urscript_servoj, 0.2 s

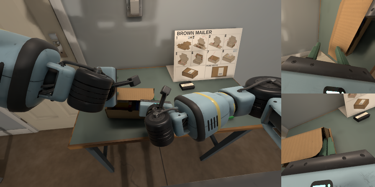R joints 104 27 -101 127 12 -104 109, 508 -99 120, 88 -11 -46, -16 -99 -6, 2. L joints 146 21 -119 125 51 -68 20, 517 51 206, 76 -10 -65, -64 8 -76, 50. Torso joints 417. Base. Head -6 47. Camera 187 -10 504, 68 -7 -73, -11 -99 0
servoj([1.8090, 0.4724, -1.7705, 2.2219, 0.2019, -1.8193, 1.9018]) # right
rq_move(250) # right
servoj([2.5521, 0.3665, -2.0737, 2.1843, 0.8954, -1.1942, 0.3534]) # left
rq_move(139) # left
set_torso([0.417])
set_base([0.000, 0.000, 0.0000])
set_head([-0.1084, 0.8196])

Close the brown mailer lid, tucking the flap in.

servoj([1.8116, 0.4754, -1.7677, 2.2263, 0.2022, -1.8195, 1.9036]) # right
rq_move(254) # right
servoj([2.5470, 0.3600, -2.0802, 2.1857, 0.8790, -1.1969, 0.3671]) # left
set_torso([0.416])
set_base([0.000, 0.000, 0.0004])
